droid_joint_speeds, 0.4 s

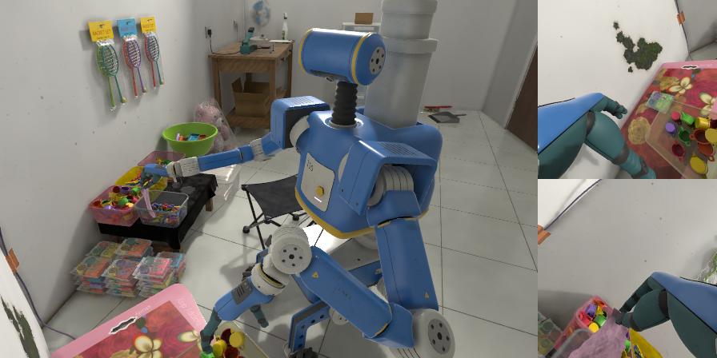R joints 0 55 -4 96 -10 -38 70, 609 -554 189, 55 -29 -78, 69 -38 62, 0, tips 15 37 125, 17 51 125, 6 45 63. L joints 12 51 7 130 47 -97 29, 484 320 284, 0 0 -100, -100 0 0, 96, tips 15 12 123, 21 -106 124, 4 -106 125. Torso joints 118. Base. Camera 593 735 867, -34 -81 -48, -92 39 0

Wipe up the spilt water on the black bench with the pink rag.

[-0.20, 0.29, 0.19, 0.47, 0.32, -0.31, -0.04, 1.00, 0.000, 0.000, 0.000, 0.000, 0.000, 0.000, 0.000, 0.000, 0.000, 0.00, 0.00, 0.00, 0.00, 0.00, 0.00, 0.00, 0.00, 0.000, 0.000, 0.000, 0.000, 0.000, 0.000, 0.000, 0.000, 0.000, 0.002, 0.000, 0.000, 0.000]
